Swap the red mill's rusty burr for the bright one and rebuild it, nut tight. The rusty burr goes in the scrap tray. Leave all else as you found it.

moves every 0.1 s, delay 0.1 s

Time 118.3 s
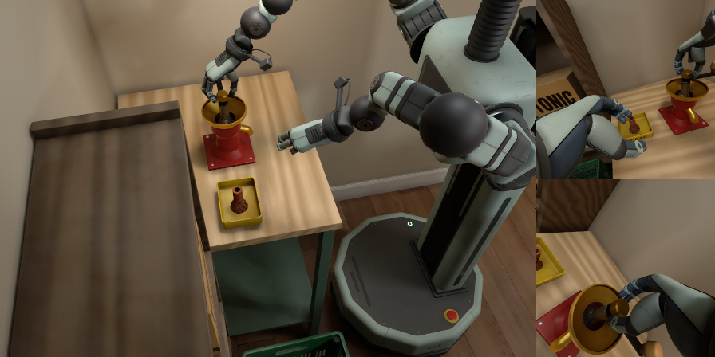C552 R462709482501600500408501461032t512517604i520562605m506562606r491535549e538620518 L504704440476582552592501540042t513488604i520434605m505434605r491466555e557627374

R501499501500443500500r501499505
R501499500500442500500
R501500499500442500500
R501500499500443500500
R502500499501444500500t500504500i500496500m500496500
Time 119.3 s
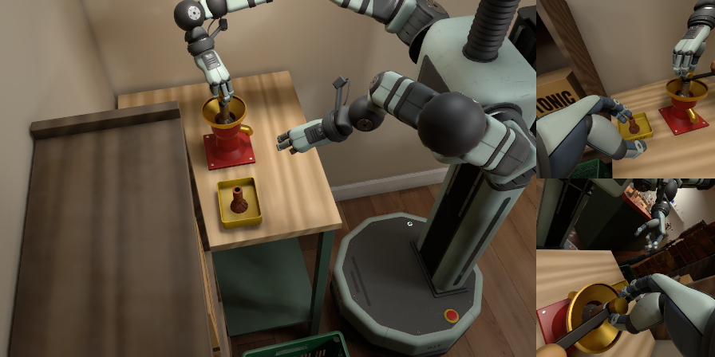C552 R461709482500600500552500415025t513521605i520558605m505557606r492534555e515652520 L504704440476582552592501540042t513488604i520434605m505434605r491466555e557627374

R503498500500550500500t501513496i499494498m500495498
R502498499500556500500t502513497i499494499m500494499e531456513
R502498499500556500500i499494498r500500498
R502498499500556500500m500494498r500500498
R502498499500556500500t503513497i499493499m500493498r500500498
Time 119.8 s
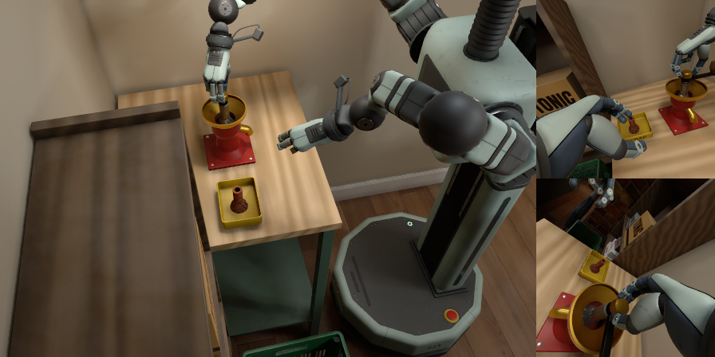C552 R462709482501600500474500403021t511523604i520556605m505557605r492534552e529632527 L504704441476582552592501540042t513488604i520434605m505434605r491466555e557627374

R502498499500555500500r500500498
R502498498500556500500
R502498498500556500500i499493498r500501498
R501499498500555500500
R501499498500556500500t503510498i499494498m500494498
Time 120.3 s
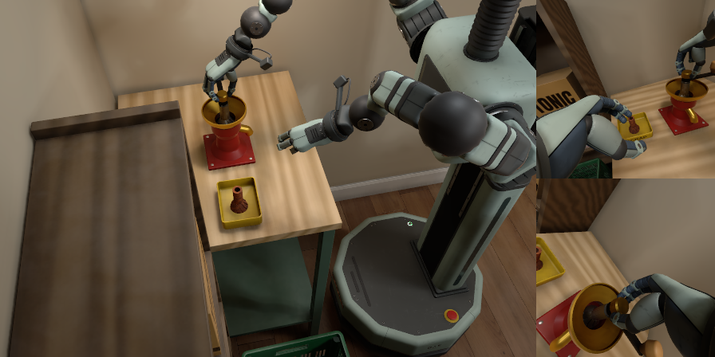C552 R462709482501600499402501480021t512524604i520557606m505557605r492534549e538620518 L504704441476582552592501540042t513488604i520434605m505434605r491466555e557627374

R501499498500556500500t503509498r499501499
R501499498500557500500
R501499499500557500500t502511497
R500499499501556500500r500501499
R501499499500545500500t501506498i500497499m500497499
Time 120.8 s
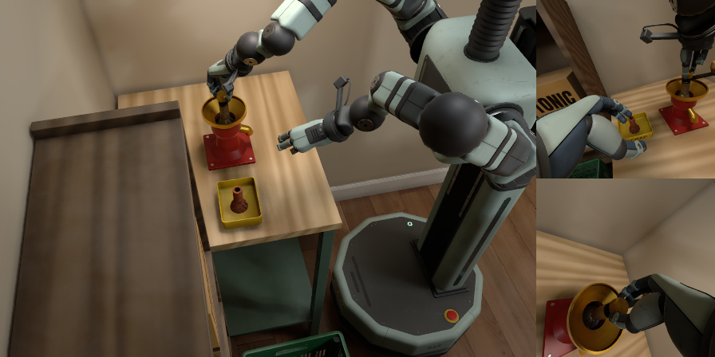C552 R462709482500600500431501572021t513523605i520556605m505556605r491535547e535624491 L504704440476582552592501540042t513488604i520434605m505434605r491466555e556627374

R501499498500525501500t500501500i500501500m500501500r500499500
R501499500500497500500t501499500r500499501
R502499500500468500500i500501500m500501500
R503499500500450500500t501499500i500501500
R503499500500443500500t500499500i500502500m500502500
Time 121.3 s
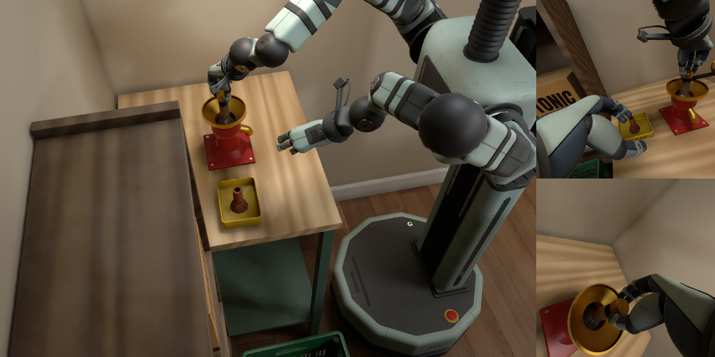C552 R462709482500600500440500580024t513521605i520557605m505558605r491535548e533628485 L504704440476582552592501540042t513488604i520434605m505434605r491466555e557627374

R501499501500443500500t500496500i500505500m500504500
R500499500500443500500m500505500
R501500500500443500500t500496500m500503500
R501499500500443500500i500501500m500501500r500499504
R501499501500443500500i500499500m500499500
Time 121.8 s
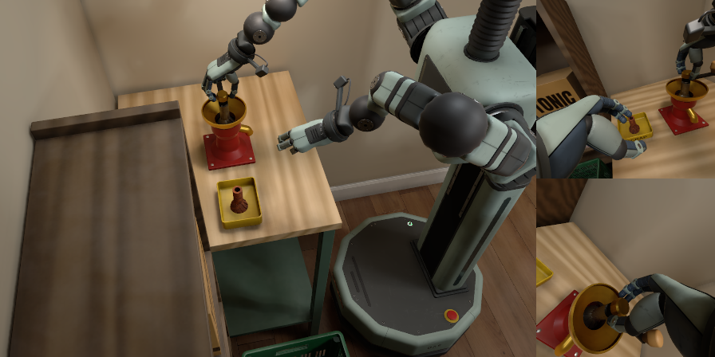C552 R462709482501600500402501480033t513517604i520563605m505563605r491535548e538619511 L504704440476582552592501540042t513488604i520434605m505434605r491466555e556627374

R500499501500443500500i500499500r500499505
R500500500500443500500r500500504
R500499499500443501500
R501499499500444501500r500500502
R502499499500443500500
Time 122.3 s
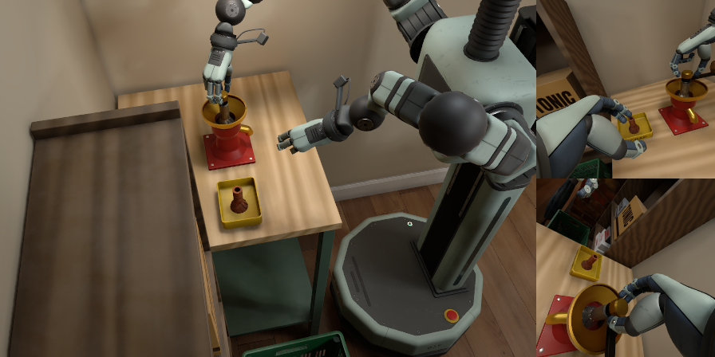C552 R462709482501600500457500409033t513516604i520562605m505562605r491534554e531629526 L504704441476582552592501540042t513488604i520434605m505434605r491466555e556627374

R502500499501442500500t500504500i500497500m500496500
R502500499501443500500t500505500i500495500m500495500
R502500500500457500500m500495500
Rt499500500i500501500m500499500
R503498500500510500500t500504499i500500499m500499499
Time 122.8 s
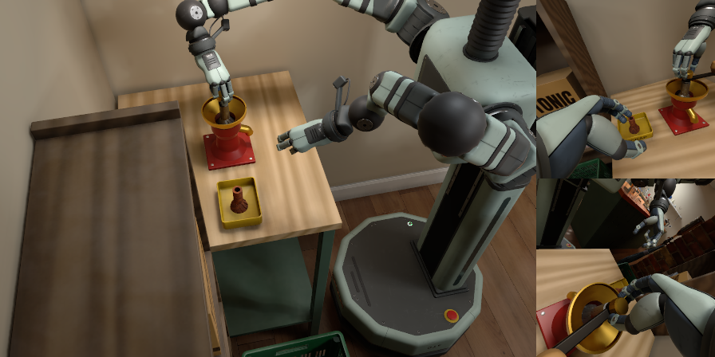C552 R461709482500600500553500415025t513520605i520558605m505557605r491534555e516651521 L504704440476582552591501540042t513488604i520434605m505434605r491466555e557627374

R503497500501535500500t500508498i500497499m500497498r500500498
R503498500500550500500i500496499e528454515
R502499500500555500500t501508498i500496500m500496499r500500498
R502499500500556500500t503509498r500500498
R502499499500557500500t504510498i499496500m500496500r500500498
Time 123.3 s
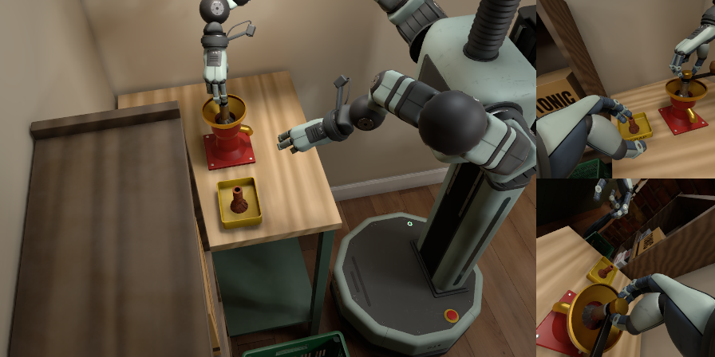C552 R462709482501600500484500401021t511523604i520557605m505556604r491534553e525636526 L504704441476582552592501540042t513488604i520434605m505434605r491466555e557627374

R502499499500556500500t504511498i499495499m500495499r500500498
R502499498500556500500t504512497r500500498
R502499498500556500500t504513497i499493498m500493498r500500498
R502499498500555500500i499492498r500501498
R502499498500556500500r500501498
